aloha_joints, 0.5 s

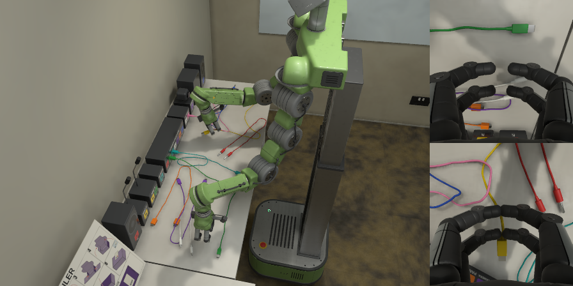R joints -20 -1 51 50 112 152 9, 460 -75 933, -20 -15 -97, -60 80 0, 0, tips 19 -6 132, 18 5 133, -18 8 130, -18 -8 130. L joints 51 6 21 84 124 144 -17, 349 527 924, 0 0 -100, 0 100 0, 14, tips 19 15 130, 18 -15 130, -18 -16 130, -18 15 130. Torso joints 817. Base. Camera 60 1323 2249, 20 -69 -70, -97 -24 -4
[0.890, 0.102, 0.361, 1.470, 2.157, 2.507, -0.303, 0.11, 0.019, 0.015, 0.130, 0.018, -0.015, 0.130, -0.018, -0.016, 0.130, -0.018, 0.015, 0.130, -0.354, -0.016, 0.897, 0.875, 1.959, 2.651, 0.154, 0.00, 0.019, -0.006, 0.132, 0.018, 0.005, 0.133, -0.018, 0.008, 0.130, -0.018, -0.008, 0.130, 0.817, 0.000, 0.000, 0.000]

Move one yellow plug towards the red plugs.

[0.888, 0.104, 0.360, 1.470, 2.158, 2.505, -0.299, 0.11, 0.019, 0.015, 0.130, 0.018, -0.016, 0.131, -0.018, -0.015, 0.130, -0.018, 0.016, 0.131, -0.695, -0.523, 1.189, 1.107, 1.939, 2.504, -0.383, 0.00, 0.019, -0.001, 0.129, 0.018, -0.004, 0.127, -0.018, 0.003, 0.127, -0.018, -0.003, 0.127, 0.817, 0.000, 0.000, 0.000]
